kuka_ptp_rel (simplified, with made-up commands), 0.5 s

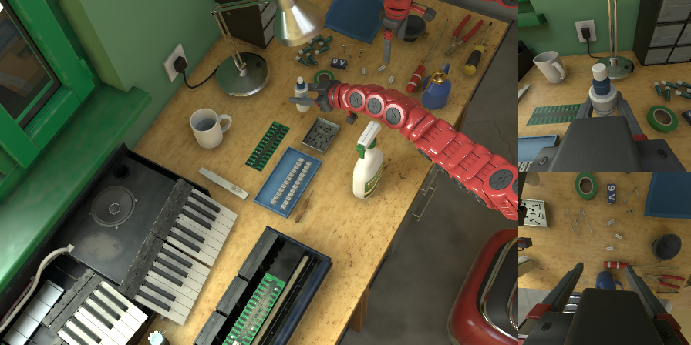R joints 45 33 -29 1 9 -34 15, 679 -180 181, 0 0 -100, 0 -100 0, 80. L joints 8 18 -16 8 -52 -11 39, 870 21 98, 88 0 -47, 0 -100 1, 37. Torso joints 649. Camera 269 875 1527, 34 -36 -87, -85 -52 -12

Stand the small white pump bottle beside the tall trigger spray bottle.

L: PTP_REL {A1 -11.24, A2 -5.95, A3 -2.14, A4 9.41, A5 -10.96, A6 -6.87, A7 -3.81}
L: GRIP(31.4)
